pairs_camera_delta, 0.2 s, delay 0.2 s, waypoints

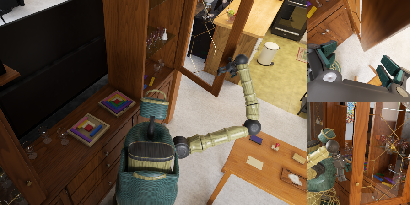R 571 -227 1844, -24 34 91, 97 11 21, 112. Base. Camera 2307, 8 -71 -70

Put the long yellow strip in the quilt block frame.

position x=-27 y=+2 z=-13 rotation rx=-5.8 ry=+10.9 rz=+11.8 | base forward=+0 left=+0 turn_left=+0.0
